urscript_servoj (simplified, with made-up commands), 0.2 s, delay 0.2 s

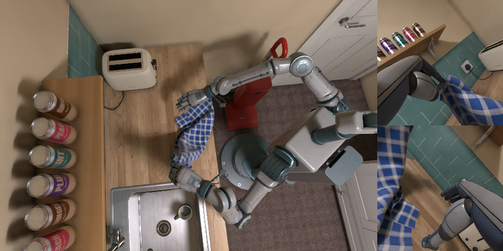R joints 119 -5 57 72 -27 -13 -24, 565 272 290, 22 32 -92, 31 87 38, 93, tips 15 -10 122, 21 103 119, 4 105 123, -13 105 119, -28 101 98. L joints 151 124 90 127 -82 -91 39, 364 529 500, 61 21 -77, -72 -25 -64, 0, tips 18 -51 120, 20 -63 122, 3 -47 122, -13 -52 119, -27 -54 107. Torso joints 791. Camera 313 505 1358, 16 -15 -98, -68 -74 0
right: servoj([2.0701, -0.0862, 0.9939, 1.2609, -0.4662, -0.2242, -0.4257])
right: rq_move(0)
right: set_thumb([0.015, -0.010, 0.122])
right: set_index([0.021, 0.103, 0.119])
right: set_middle([0.004, 0.105, 0.123])
right: set_ring([-0.013, 0.105, 0.119])
right: set_little([-0.028, 0.101, 0.098])
left: servoj([2.6356, 2.1703, 1.5758, 2.2167, -1.4358, -1.5953, 0.6844])
left: rq_move(255)
left: set_thumb([0.018, -0.051, 0.120])
left: set_index([0.020, -0.063, 0.122])
left: set_middle([0.003, -0.047, 0.122])
left: set_ring([-0.013, -0.052, 0.119])
left: set_little([-0.027, -0.054, 0.107])
set_torso([0.791])

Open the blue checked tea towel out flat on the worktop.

right: servoj([1.9791, -0.1285, 1.0225, 1.1838, -0.4850, -0.2304, -0.4759])
right: rq_move(82)
right: set_thumb([0.015, 0.010, 0.122])
right: set_index([0.021, 0.085, 0.123])
right: set_middle([0.004, 0.084, 0.123])
right: set_ring([-0.012, 0.086, 0.119])
right: set_little([-0.028, 0.091, 0.103])
left: servoj([2.6355, 2.1699, 1.5771, 2.2176, -1.4348, -1.5965, 0.6857])
left: set_thumb([0.020, -0.074, 0.104])
left: set_index([0.020, -0.046, 0.117])
left: set_middle([0.005, -0.041, 0.118])
left: set_ring([-0.013, -0.053, 0.119])
